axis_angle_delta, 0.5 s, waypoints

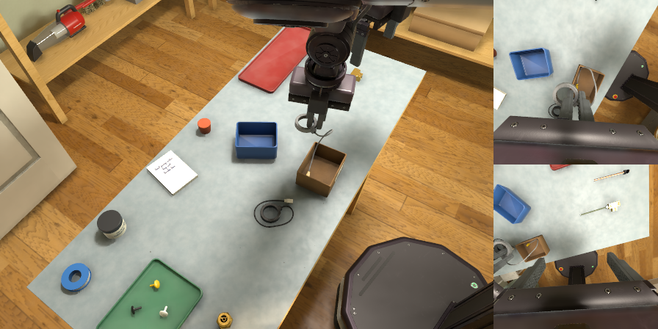R 443 -33 244, 0 0 -100, 0 -100 0, 110. L 435 151 167, 4 -5 -100, -87 -50 -1, 8. Camera 167 590 732, 42 -39 -82, -71 -70 -3

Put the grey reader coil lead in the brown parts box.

right position: 0.0 0.0 0.1; rotation: 0.70 -0.71 -0.08 0.1
left position: -1.7 -0.8 -3.6; rotation: -0.01 0.02 -1.00 34.2; gripper: 0.0
